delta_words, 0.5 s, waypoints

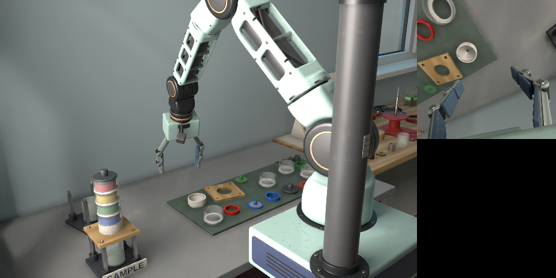R -105 512 1199, -10 95 30, -95 0 -32, 103. Base. Camera 1436, -1 34 94, 100 3 0

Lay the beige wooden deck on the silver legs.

R right 139 down 89 away 70 tipnear 4 ccw 3 tipright 1 open 12 B500500500
